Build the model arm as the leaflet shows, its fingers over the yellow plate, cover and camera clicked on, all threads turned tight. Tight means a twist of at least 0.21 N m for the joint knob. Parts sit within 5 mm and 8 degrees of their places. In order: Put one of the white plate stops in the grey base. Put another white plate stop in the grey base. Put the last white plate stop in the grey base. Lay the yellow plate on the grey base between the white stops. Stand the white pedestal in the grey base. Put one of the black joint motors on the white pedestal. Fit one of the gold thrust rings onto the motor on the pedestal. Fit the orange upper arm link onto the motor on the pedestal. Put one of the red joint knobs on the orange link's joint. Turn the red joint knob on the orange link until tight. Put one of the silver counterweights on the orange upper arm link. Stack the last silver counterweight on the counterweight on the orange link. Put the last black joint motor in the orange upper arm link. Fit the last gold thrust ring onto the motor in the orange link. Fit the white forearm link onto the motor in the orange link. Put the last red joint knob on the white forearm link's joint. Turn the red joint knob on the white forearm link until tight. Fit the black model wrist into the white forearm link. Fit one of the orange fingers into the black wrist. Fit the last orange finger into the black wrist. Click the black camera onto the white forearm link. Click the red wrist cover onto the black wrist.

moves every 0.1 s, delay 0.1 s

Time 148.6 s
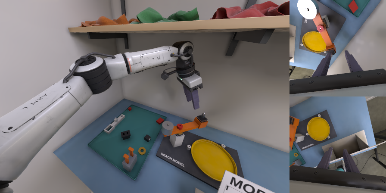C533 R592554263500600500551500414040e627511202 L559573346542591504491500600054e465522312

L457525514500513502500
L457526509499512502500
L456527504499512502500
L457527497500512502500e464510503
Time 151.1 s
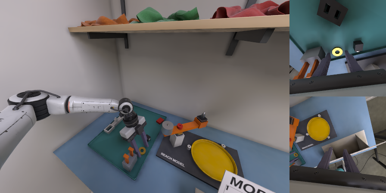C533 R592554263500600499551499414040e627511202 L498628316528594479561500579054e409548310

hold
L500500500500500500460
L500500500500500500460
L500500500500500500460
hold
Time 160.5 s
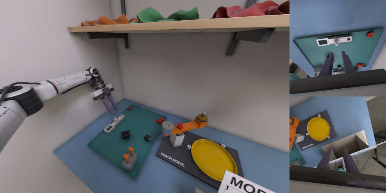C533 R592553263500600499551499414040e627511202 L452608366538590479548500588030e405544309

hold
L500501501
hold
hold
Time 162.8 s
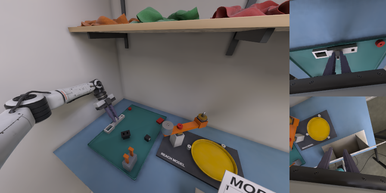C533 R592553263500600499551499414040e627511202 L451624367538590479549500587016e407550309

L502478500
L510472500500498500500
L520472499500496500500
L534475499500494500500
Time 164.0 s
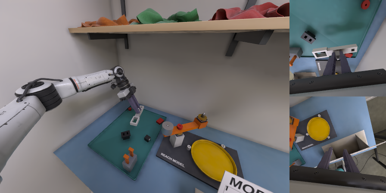C533 R592554263500600499551499414040e627511202 L494601364541590488527500596016e418541314

L549482497500492500500
L549482496500492500500
L548480495501492499500
L544478493501492499500e529484502
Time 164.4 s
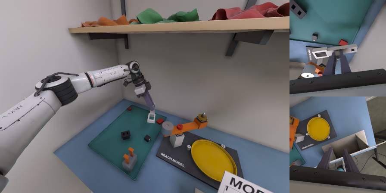C533 R592554263500600499551499414040e627511202 L516593362543590493515501599016e432537317

L541476491500493500500
L540477485500493500500
L539478478500492499500
L539481472500492499500
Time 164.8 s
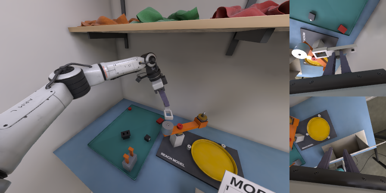C533 R592554263500600499551499414040e627511202 L538582356543590499502500600016e446528316

L538483470500493500500
L538486469500493500500
L538487468500492499500
L538487468500492499500
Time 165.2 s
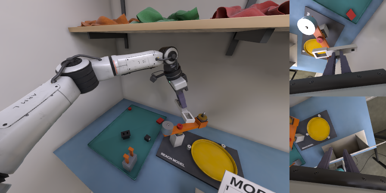C533 R592554263500600499551499414040e627511202 L553576345543590504491500600016e454523315

L538487467500493500500
L538488467500492500500
L536490469500492499500
L527497476500495499500
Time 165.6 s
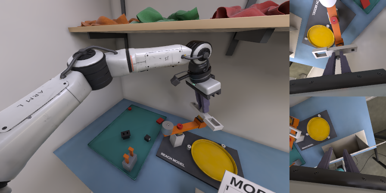C533 R592554263500600499551499414040e627511202 L572570328542590510477500597016e471516307

L518502484500497499500
L509502493
L502500498500500500500
hold
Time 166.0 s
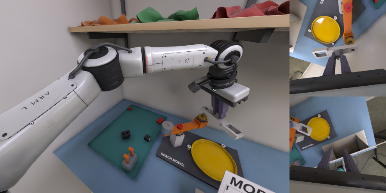C533 R592554263500600499551499414040e627511202 L579570322542590512473500596016e476516305

hold
L499506500
L499512500500500499500
L499511500e497500502
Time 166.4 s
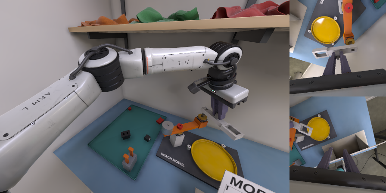C533 R592554263500600499551499414040e627511202 L578573322543590512474500596016e475517306

L500506500e499499500
L500504500
L500505500
hold
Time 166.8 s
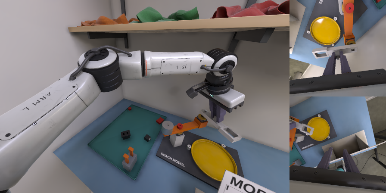C533 R592553263500600499551499414040e627511202 L578575322543590512474500596016e475517306

hold
hold
hold
L500503500
L500506500
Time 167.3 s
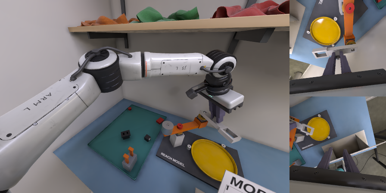C533 R592553263500600499551499414040e627511202 L579577322543590511474500596016e475518306

L499507500
L499505500
hold
hold
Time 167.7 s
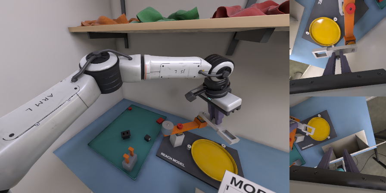C533 R592553263500600499551499414040e627511202 L578579322543589512474500596016e475519307

L500501500
hold
L500502500500500500510
L500501500500500500508
hold
L500501500
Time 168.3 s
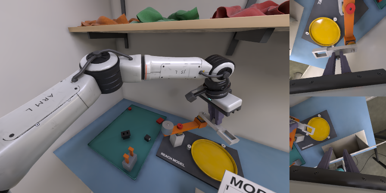C533 R592553263500600500551499414040e627511202 L579579322543590512474499597016e475519306

L500498500
L500488500
L500477500
L499474499
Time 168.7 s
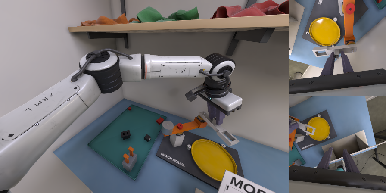C533 R592553263500600499551499414040e627511202 L578577322543590512474500596024e475518306

L497479498
L486496495
L474512490
L463519487
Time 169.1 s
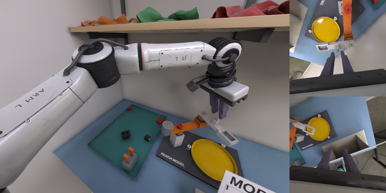C533 R592553263500600500551500414040e627511202 L576569321543590512474500596024e472514306

L456520486
L452514486
L449508487
L447502488
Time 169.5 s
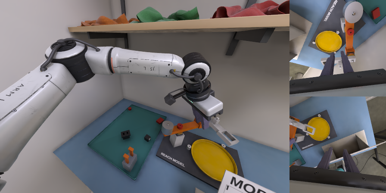C533 R592553263500600500551500414040e627511202 L557577315543589512474499596024e453513312

L446498490
L446495491e449496494
L446492491e448497490
L447490491e448500486
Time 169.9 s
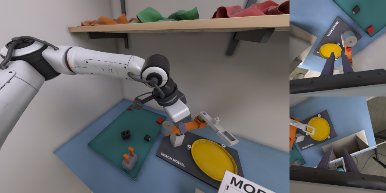C533 R592554263500600499551500414040e627511202 L533577311544589513474499596024e429512311

L448487492
L449482492
L453479492
L465481493
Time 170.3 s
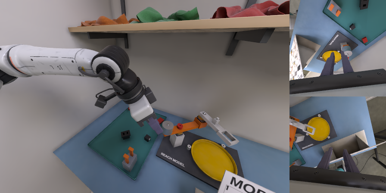C533 R592554263500600499551500414040e627511202 L507570306544589512474500596024e401515301

L477484496
L489490498
hold
hold
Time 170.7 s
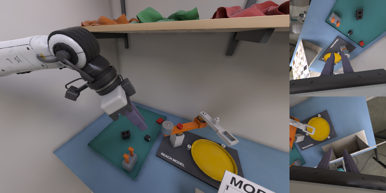C533 R592554263500600500551500414040e627511202 L499564305543589512474500596024e395516298

hold
B500500499
B500500492
B499500479
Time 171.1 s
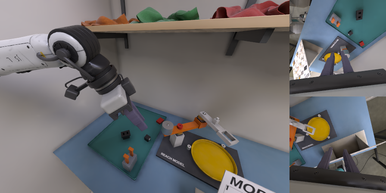C533 R592554263500600499551499414040e627511202 L499564305543590512474500596024e395515298

B498500464
R501500499 B497500451
L501500500 B497500441
R501500499 L501500500 B497500435
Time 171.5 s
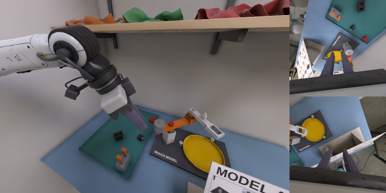C533 R592554263500600499551499414040e627511202 L499564305543590512474500596024e396515298

B497500431
B496501430
B496501434
B497500441
